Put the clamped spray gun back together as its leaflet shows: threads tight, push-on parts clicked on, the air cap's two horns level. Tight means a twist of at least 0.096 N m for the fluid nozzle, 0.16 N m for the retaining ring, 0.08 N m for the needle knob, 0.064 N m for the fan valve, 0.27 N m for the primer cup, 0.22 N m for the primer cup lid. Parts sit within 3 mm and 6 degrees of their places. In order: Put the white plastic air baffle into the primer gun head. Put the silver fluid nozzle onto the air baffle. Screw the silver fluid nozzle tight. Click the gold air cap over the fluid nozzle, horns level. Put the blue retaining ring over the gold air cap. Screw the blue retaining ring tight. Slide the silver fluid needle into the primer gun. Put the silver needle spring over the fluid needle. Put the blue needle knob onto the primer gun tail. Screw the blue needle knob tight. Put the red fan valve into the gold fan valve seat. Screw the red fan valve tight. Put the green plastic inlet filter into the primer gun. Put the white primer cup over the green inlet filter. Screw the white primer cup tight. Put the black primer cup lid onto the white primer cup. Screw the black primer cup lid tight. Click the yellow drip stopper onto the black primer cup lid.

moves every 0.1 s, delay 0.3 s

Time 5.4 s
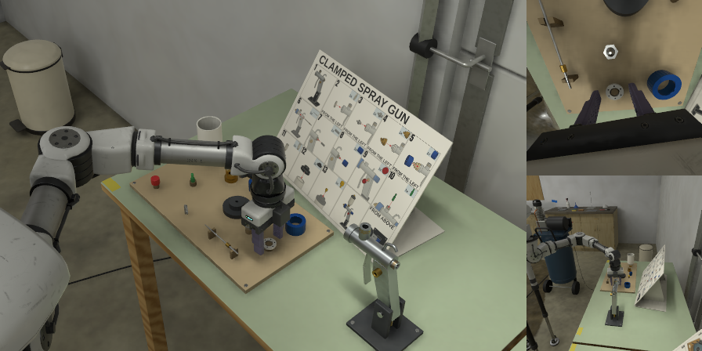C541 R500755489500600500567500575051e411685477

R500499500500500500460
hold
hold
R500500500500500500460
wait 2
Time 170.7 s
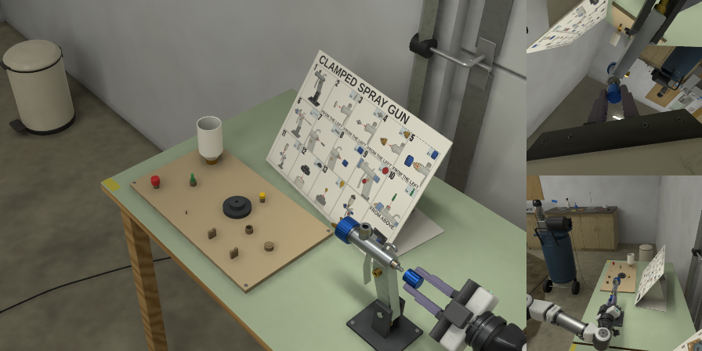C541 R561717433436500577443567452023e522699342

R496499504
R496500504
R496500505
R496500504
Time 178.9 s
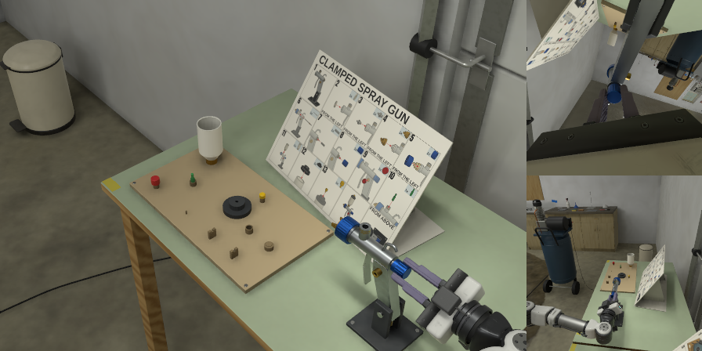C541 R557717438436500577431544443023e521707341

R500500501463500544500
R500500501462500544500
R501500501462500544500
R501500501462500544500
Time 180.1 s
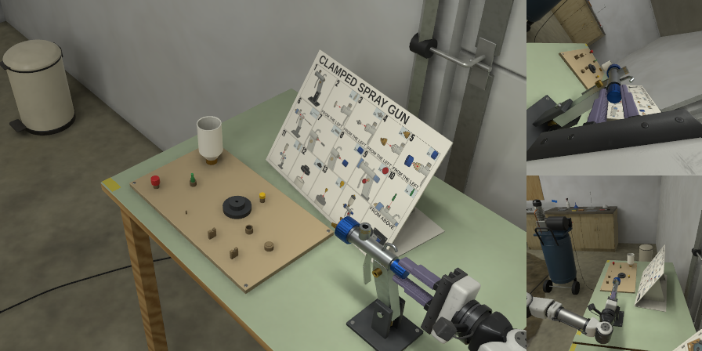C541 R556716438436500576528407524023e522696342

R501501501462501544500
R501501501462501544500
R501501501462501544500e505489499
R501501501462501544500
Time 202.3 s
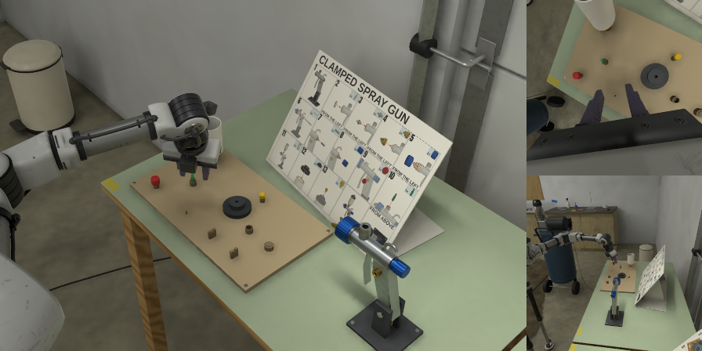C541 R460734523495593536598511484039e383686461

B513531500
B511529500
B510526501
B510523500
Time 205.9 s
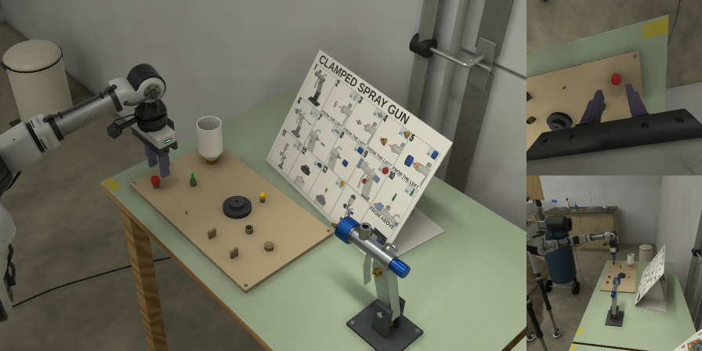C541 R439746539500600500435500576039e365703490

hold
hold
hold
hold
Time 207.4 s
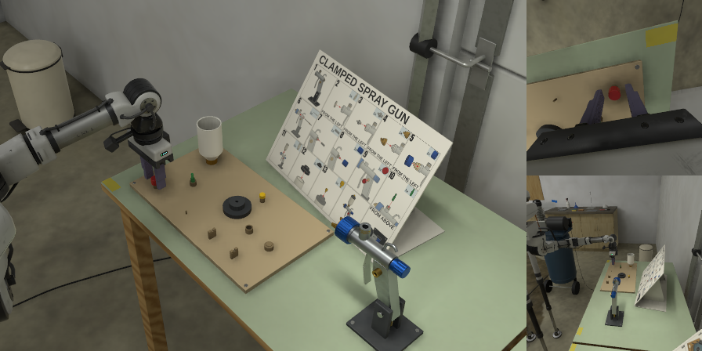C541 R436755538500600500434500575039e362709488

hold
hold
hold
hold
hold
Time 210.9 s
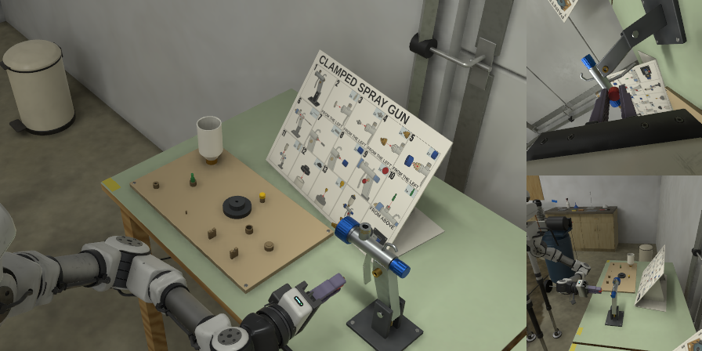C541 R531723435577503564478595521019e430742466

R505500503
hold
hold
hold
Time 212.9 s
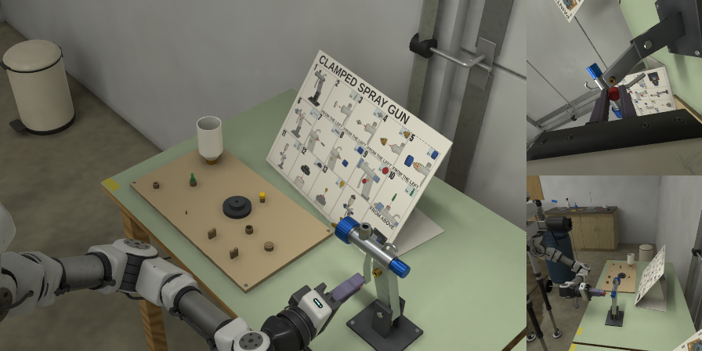C541 R539723436577500564481596523019e434741464

R505500501
R505500502
R505500502
R505500503
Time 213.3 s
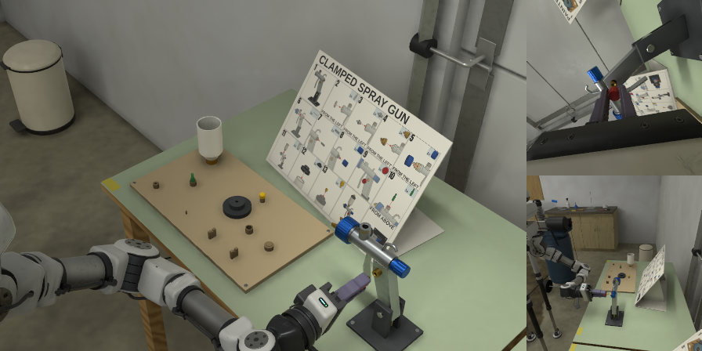C541 R541723436578500563481596523019e435741463

R504500504e502496502
R504500503
R504500503
R504500503
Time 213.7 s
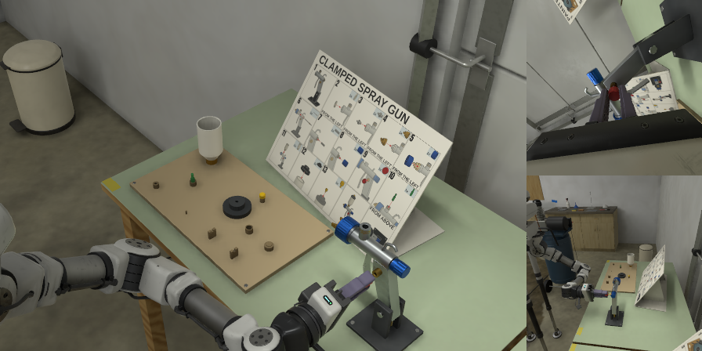C541 R543723437578500563481596523019e435741463

R504500505
R504500504
hold
R502500503
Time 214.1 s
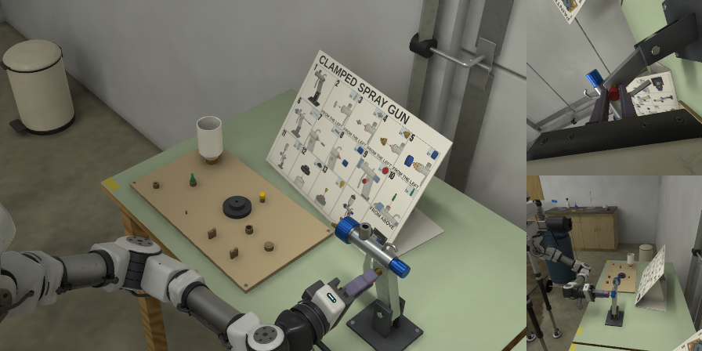C541 R545723438578500563481596523019e436740464

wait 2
R502500503518500515500e505481511
R501500502537500530500e511462520
R501499502548500539500e515450523
R501499501548500539500e516448518
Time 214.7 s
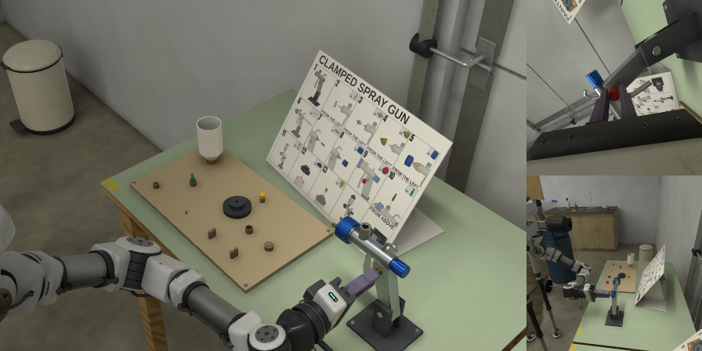C541 R545723438578500563481596523019e436740464

R501499501548500539500e516445514
R501498501549500539500
R501498501549501539500e517444504
R502498500549501539500e517443500
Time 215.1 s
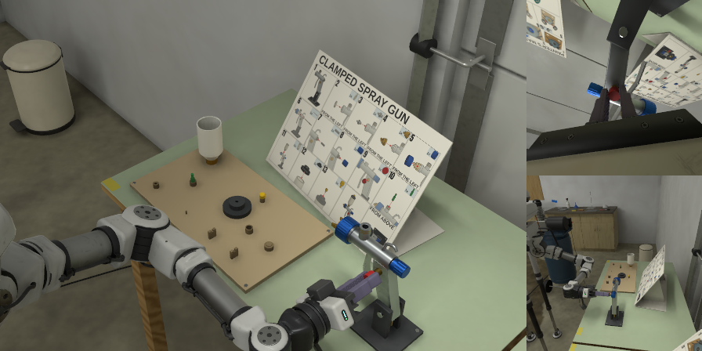C541 R545723439578501563446553566019e442723471

R502498500549501539500e518442494
R502498500549501539500
R502498499549501539500e516444486
R502498499549501539500e517444479
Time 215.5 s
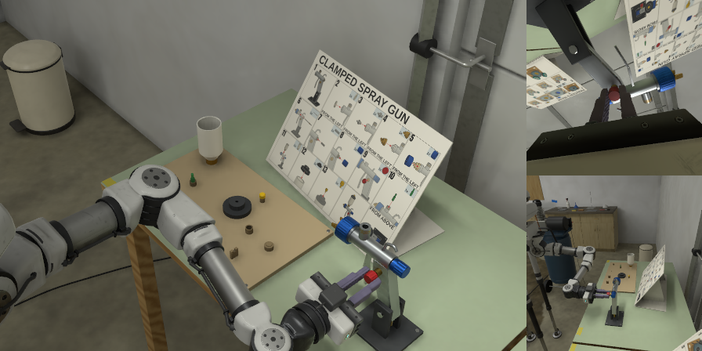C541 R545723439577501563440471574019e448701473

R502498499548500540500
R502498498548500539500
R502498498549501539500e508474484
R502498498549501539500e504489492
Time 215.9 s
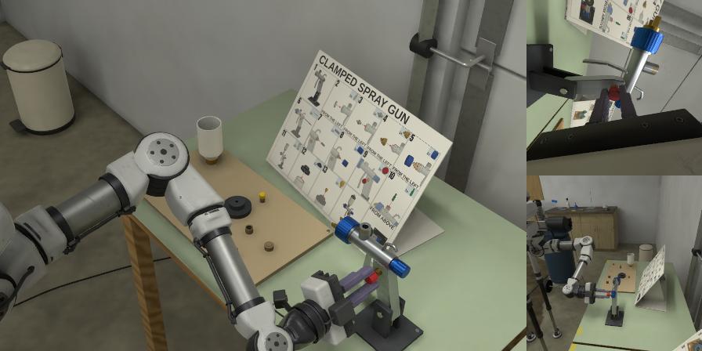C541 R545723439577500563475409532019e454680468

R502498499549501539500e501497498
R502498499549501539500e501499498
R502498498549501539500e502499497
R502498498549501539500e502497496
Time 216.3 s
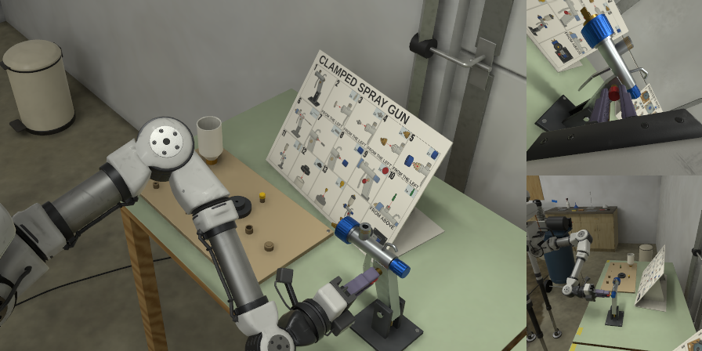C541 R545723440577501563527409468019e458669462

R502498498549501539500e502497497
R502498499549501539500e501498498
R502499499549501539500e500500500
R502499499549501539500e500501500
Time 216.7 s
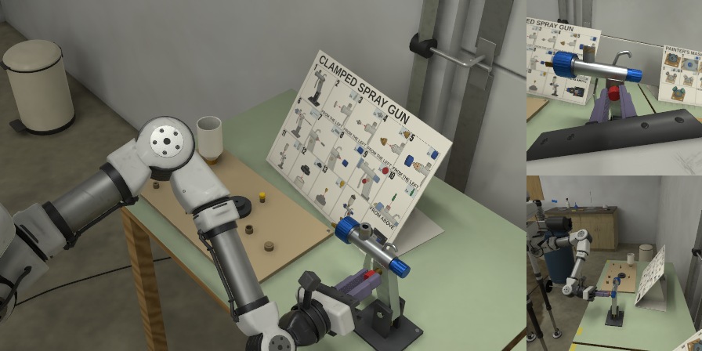C541 R545723439577501564561472426019e458668461

R502498499549501540500e500500500
R502498499548501540500e499499501
R502498499548501540500e499500501
R502498499549501539515e502497496
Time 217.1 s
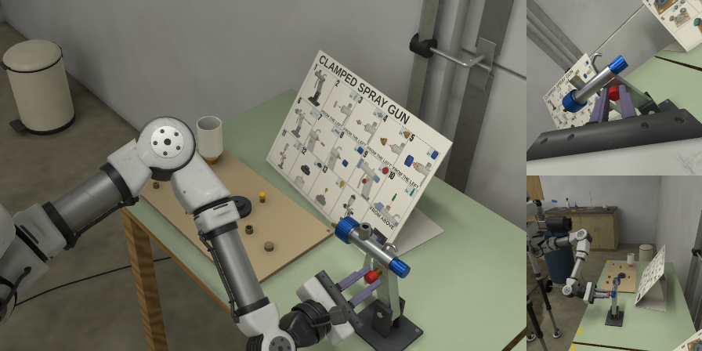C541 R545723439577500564553554435019e458668460

R502498499549501539500
R502498499546501537500
R502498499530501524500
R502497499511501507500
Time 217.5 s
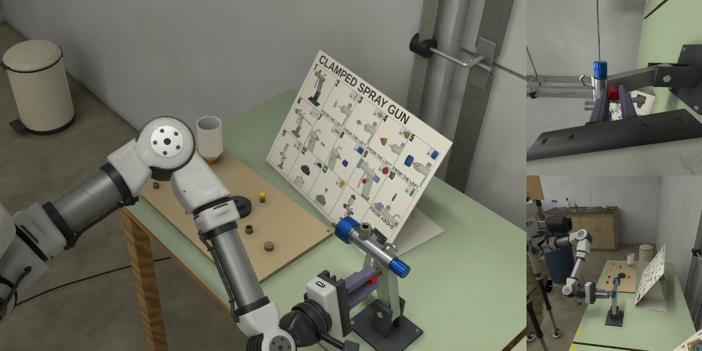C541 R545723439577501564509599488019e458667460

R501497499486501487500
R501498499468501472500
R499501500457500464500
R499501500455500462500
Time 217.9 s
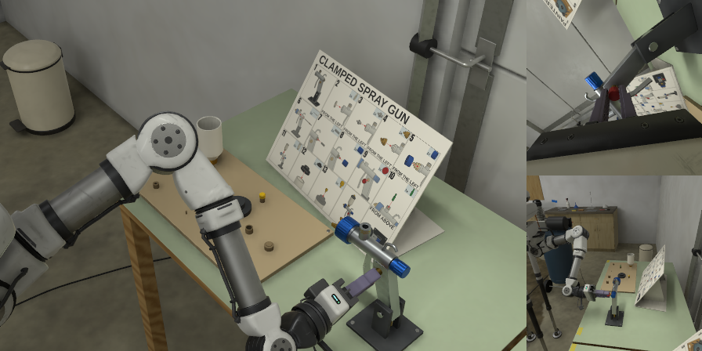C541 R545723439577501564475592529019e461660454

R499500500455501462500
R500500501456501462500
R500500501456500462500
R500500501455500462500
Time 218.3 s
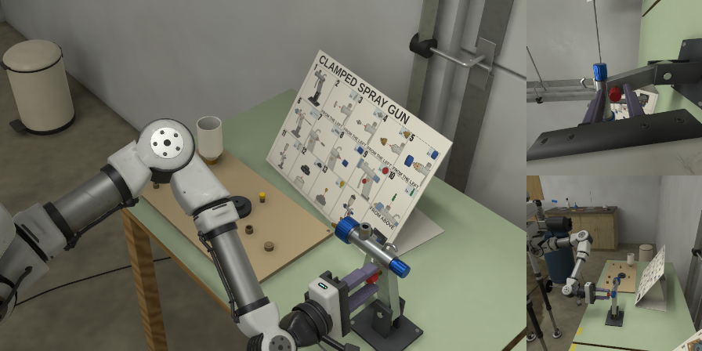C541 R545723439577501563517596478034e457672463

R500501500455501462500
R500501500456501462500
R500501500456500463500
R500501500455500463500e484551498
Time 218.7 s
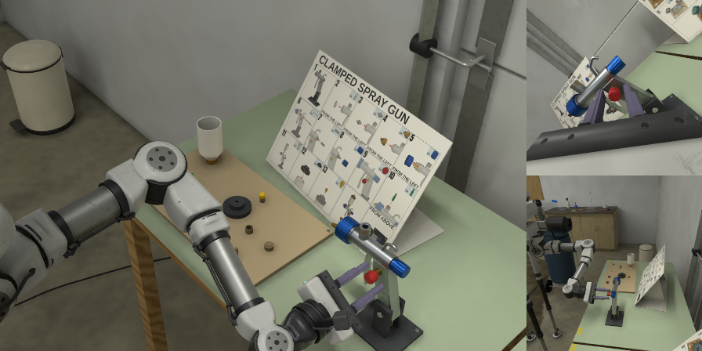C541 R545723439577500563556546431034e451691472

R500501500455501462500
R499500500456500462500
R499501500456500462500e485549486
R500501500456500462500
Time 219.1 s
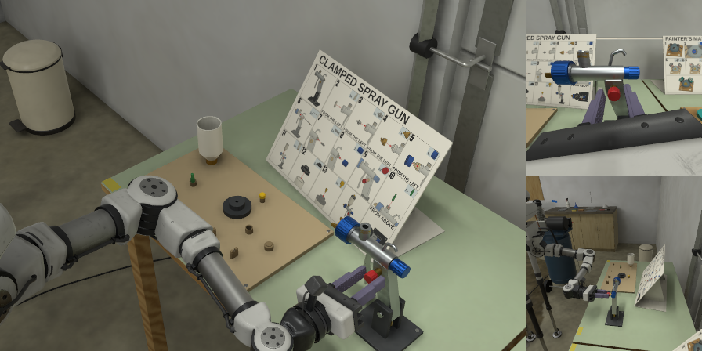C541 R545723439578501563560467427034e445713473

R500501500455500462500
R500500500455501463500e486542476
R500500499455501463500
R500500500456500462500e488536473
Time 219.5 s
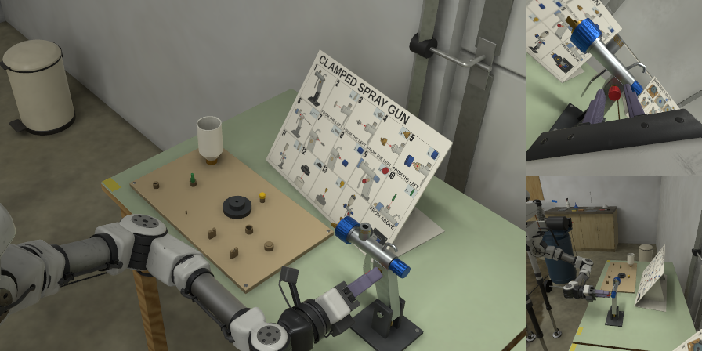C541 R545723439578500563526409468034e438732468

R500502500455500462500
R500501500455500462500e490530470
R499500499455500463500
R499500499455500463500e492522471
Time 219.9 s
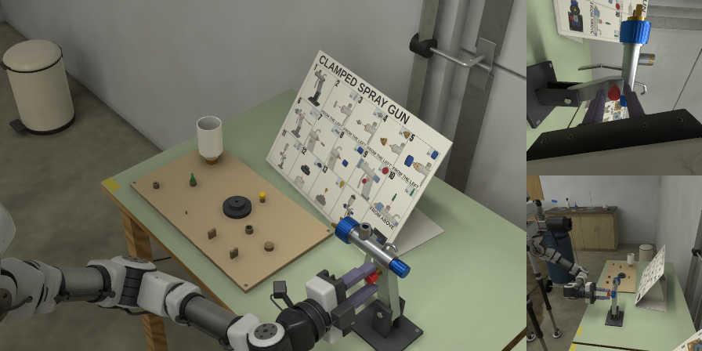C541 R545723439578500563476407530034e433749457

R500501499455500462500
R500500500455500462500
R500501500455500462500e495514476
R500500500455500462500
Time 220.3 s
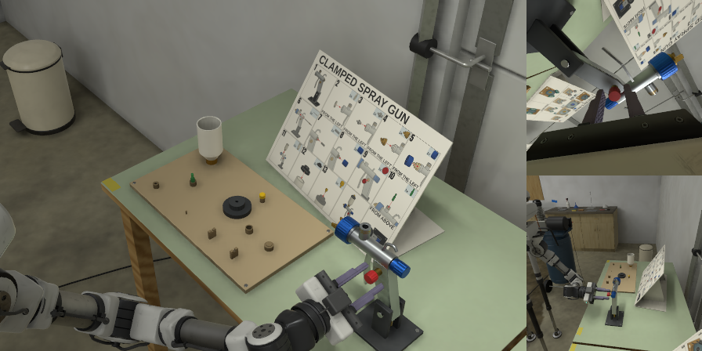C541 R545723439578501563442464573034e429760445

R500500500455500462500
R500500499455500463467
R500500499455500463500e498507484
R500500499458500465500
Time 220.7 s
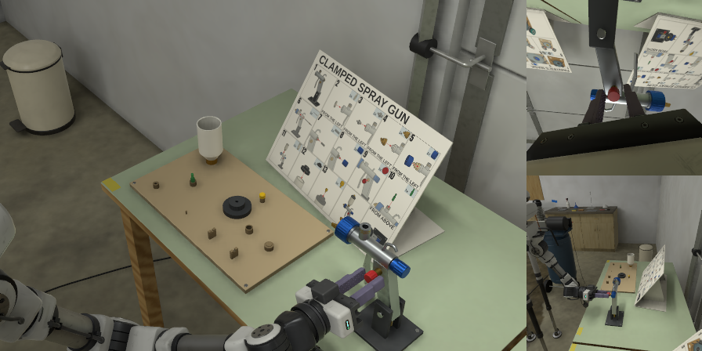C541 R545723439578500563443543570034e427766435

R500501500472500476500
hold
hold
hold
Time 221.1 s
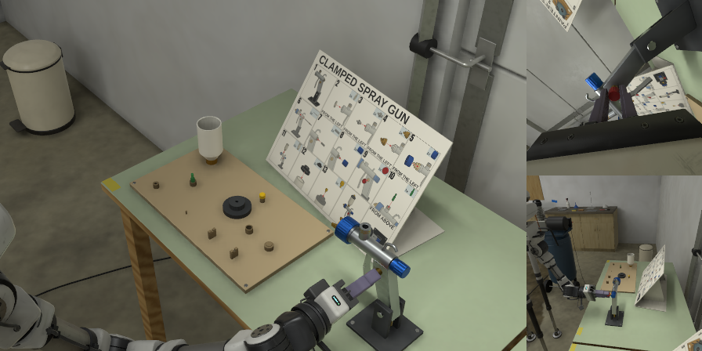C541 R545722439578500563479594525019e427769428

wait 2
R499502501518500516500
R500502501537500531500e501495514
R500502501548499540500
R500501501549499540500e503491521
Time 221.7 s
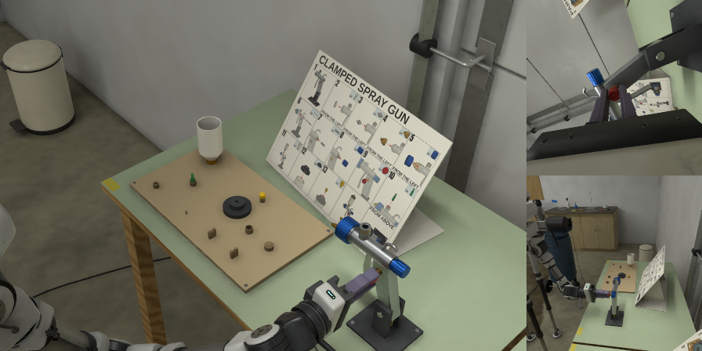C541 R545722439578499563488598515019e426769427

R500501501549500540500
R500500501549500540500e503488525
R500500501548500540500
R501500501548500539500e505483529
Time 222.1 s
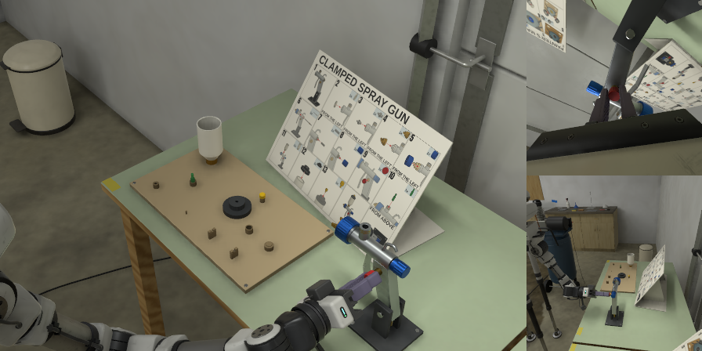C541 R545722439578500563450561561019e427767433

R501499501548500539500
R501499500548501539500e507476533
R501499500548501540500
R501499500548501539500e510468534
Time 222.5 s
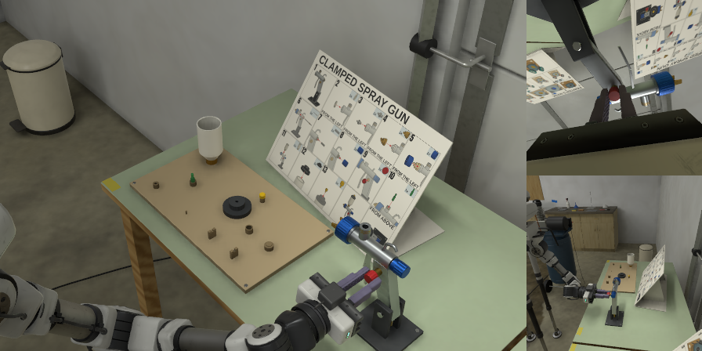C541 R545723439577500563438480576019e429761442

R502499500548500539500
R502499500548501539500e512460532
R502499500548501539500
R502499499548501539500
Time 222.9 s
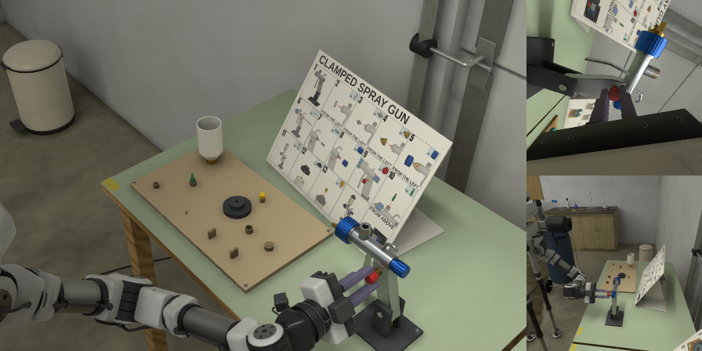C541 R545723439577501563469413538019e432751455

R502499499548500539500e516450523
R502499499548500539500
R502499499548501539500
R502500499548501539500e517445511
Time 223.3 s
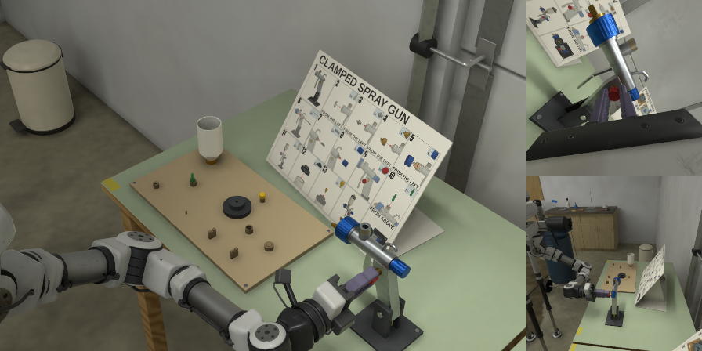C541 R545723439577501563521406475019e437735466

R502500499548501539500
R502499499548501539500
R502499499548501539500
R502499499548501539500
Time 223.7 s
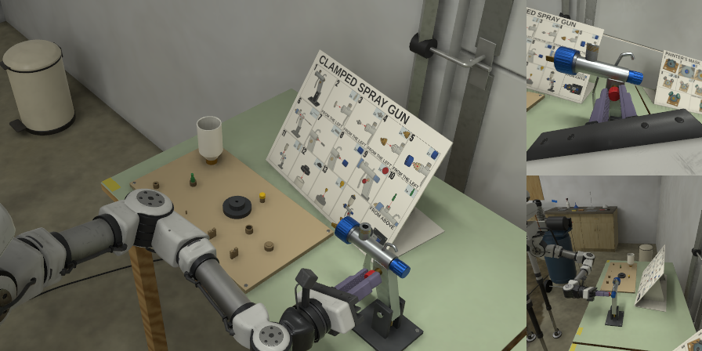C541 R545723439577501564559463428019e444715473

R502499499548501539500e516443488
R501499499547501539500
R501499499548501539500
R501498499548500539515
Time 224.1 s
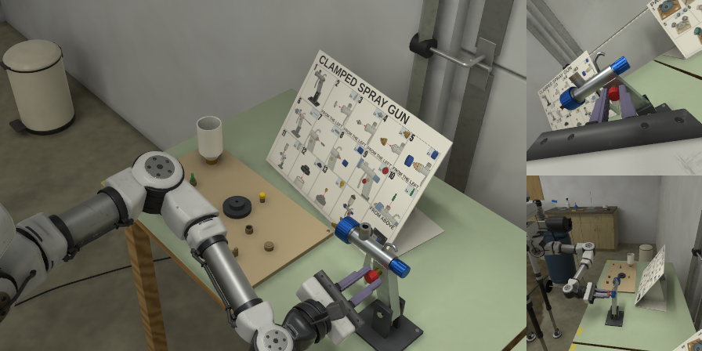C541 R545723439577500564556546431019e451693472

R501498499548500539500
R501497499544500536500
R501497499529501523500
R500500499510500508500
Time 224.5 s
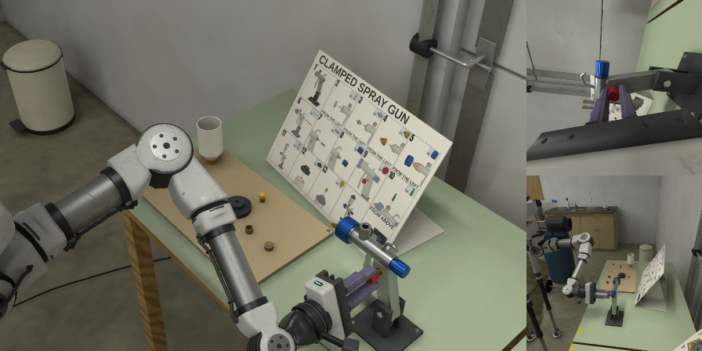C541 R545723439577500563514597482019e457673464

R500502500485500488500e497511507
R500501500466500472500
R500501501456501464500
R500500501455500462500
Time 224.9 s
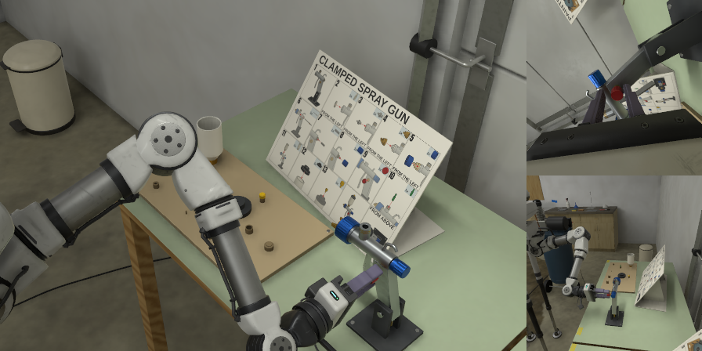C541 R546722439578500563481595523034e460662457

R500500501455500462500
R500500500455500462500
R499500501455501462500
R499501500456501462500
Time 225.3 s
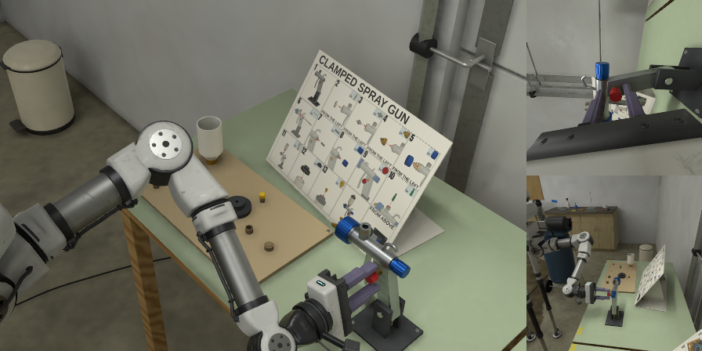C541 R546723439578500563523593471034e456675466

R500501501456501462500e485550507
R500501500456500463500
R500500501455500463500
R500501500455501462500
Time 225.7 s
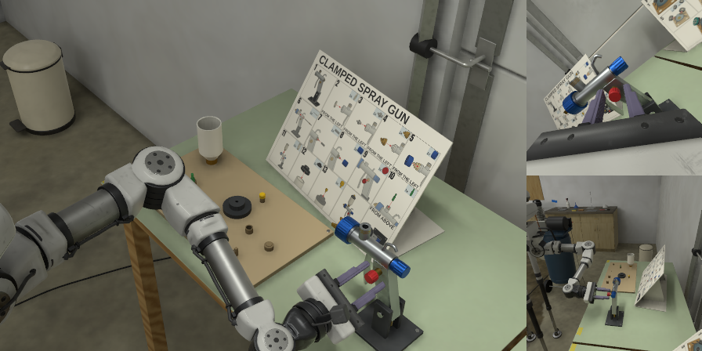C541 R545723439578500563559537428034e450695472

R500501500455500462500e484550492
R500501500456500462500
R500500500456500462500
R499501500456500462500
